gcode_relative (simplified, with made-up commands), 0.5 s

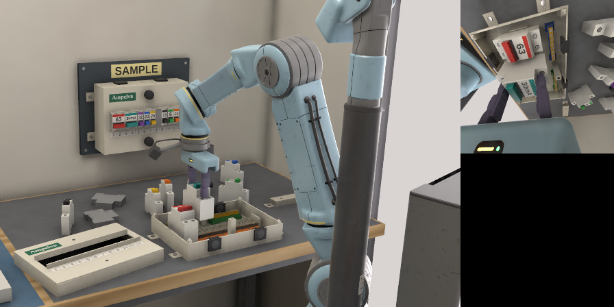R 477 -32 124, 0 0 -100, 96 -28 0, 44. Base. Camera -511 980 621, 63 -72 -28, -75 -66 4

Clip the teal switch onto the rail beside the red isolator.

G91 G1 X-0.5 Y-0.5 Z-21.4 A0.0 B0.0 C0.0 S34.6
